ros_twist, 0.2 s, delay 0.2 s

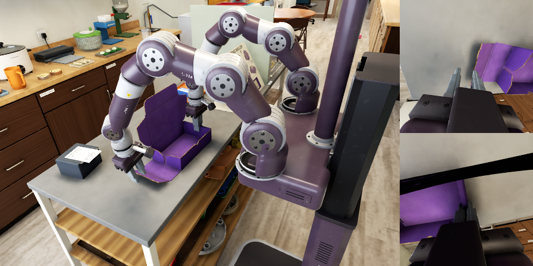R 456 -112 57, -1 -2 -100, 0 -100 2, 8. L 459 272 70, 0 -20 -98, 1 -98 20, 28. Base. Camera -114 739 673, 47 -71 -53, -85 -53 -5

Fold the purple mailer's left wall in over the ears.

right_twist: {linear: {x: 0.000, y: 0.000, z: 0.000}, angular: {x: 0.00, y: 0.00, z: 0.00}}
right_gripper: {position: 0.000}
left_twist: {linear: {x: 0.000, y: 0.001, z: -0.003}, angular: {x: 0.02, y: 0.02, z: 0.00}}
left_gripper: {position: 0.028}
cmd_vel: {linear: {x: 0.000, y: 0.000}, angular: {z: 0.00}}
